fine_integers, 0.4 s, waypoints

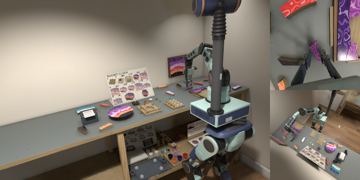R 637 -263 36, 0 1 -100, -99 -15 0, 30. Base. Camera -759 875 648, 88 -35 -33, -40 -91 -11
63683,-26323,3611,-23792,20410,122,3014,0,0,0

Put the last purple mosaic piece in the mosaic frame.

61311,-27553,8393,-23194,21090,77,29,2,21,0
